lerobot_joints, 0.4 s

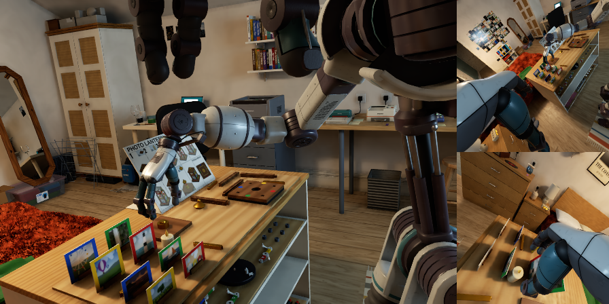R joints 32 47 -29 111 69 -70 -27, 578 -207 167, 0 -1 -100, 47 88 0, 78, tips 22 8 153, 34 107 155, 9 107 154. L joints 90 127 -56 135 132 -72 -32, 247 454 572, 0 1 -100, -71 70 0, 119, tips 22 14 152, 30 -130 154, 6 -130 154. Torso joints 559. Base. Camera 202 705 568, 17 -95 -25, -98 -16 -8
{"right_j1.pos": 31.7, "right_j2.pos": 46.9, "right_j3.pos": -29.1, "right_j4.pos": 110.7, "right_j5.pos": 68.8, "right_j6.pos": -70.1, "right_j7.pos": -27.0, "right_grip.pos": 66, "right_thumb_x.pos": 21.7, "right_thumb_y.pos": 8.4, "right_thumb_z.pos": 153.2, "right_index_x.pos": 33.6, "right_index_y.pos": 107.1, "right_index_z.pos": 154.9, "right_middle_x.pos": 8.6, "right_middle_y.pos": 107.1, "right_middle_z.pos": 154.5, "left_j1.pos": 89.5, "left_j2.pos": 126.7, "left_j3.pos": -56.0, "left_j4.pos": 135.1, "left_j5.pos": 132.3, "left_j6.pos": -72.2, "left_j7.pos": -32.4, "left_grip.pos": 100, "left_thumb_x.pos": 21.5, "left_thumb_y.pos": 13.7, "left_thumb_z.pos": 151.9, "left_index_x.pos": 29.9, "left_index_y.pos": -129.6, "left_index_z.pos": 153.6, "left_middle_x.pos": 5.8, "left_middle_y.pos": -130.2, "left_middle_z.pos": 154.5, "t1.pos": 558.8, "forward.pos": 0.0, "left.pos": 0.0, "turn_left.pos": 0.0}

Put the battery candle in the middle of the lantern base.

{"right_j1.pos": 32.4, "right_j2.pos": 45.6, "right_j3.pos": -31.3, "right_j4.pos": 105.9, "right_j5.pos": 73.3, "right_j6.pos": -70.5, "right_j7.pos": -38.2, "right_grip.pos": 52, "right_thumb_x.pos": 21.6, "right_thumb_y.pos": 18.1, "right_thumb_z.pos": 153.2, "right_index_x.pos": 33.6, "right_index_y.pos": 98.3, "right_index_z.pos": 154.9, "right_middle_x.pos": 8.6, "right_middle_y.pos": 100.1, "right_middle_z.pos": 154.5, "left_j1.pos": 89.5, "left_j2.pos": 126.7, "left_j3.pos": -56.1, "left_j4.pos": 135.1, "left_j5.pos": 132.3, "left_j6.pos": -72.2, "left_j7.pos": -32.5, "left_grip.pos": 100, "left_thumb_x.pos": 21.5, "left_thumb_y.pos": 13.7, "left_thumb_z.pos": 151.9, "left_index_x.pos": 29.9, "left_index_y.pos": -129.6, "left_index_z.pos": 153.6, "left_middle_x.pos": 5.8, "left_middle_y.pos": -130.1, "left_middle_z.pos": 154.5, "t1.pos": 558.7, "forward.pos": -0.2, "left.pos": 0.0, "turn_left.pos": 0.0}
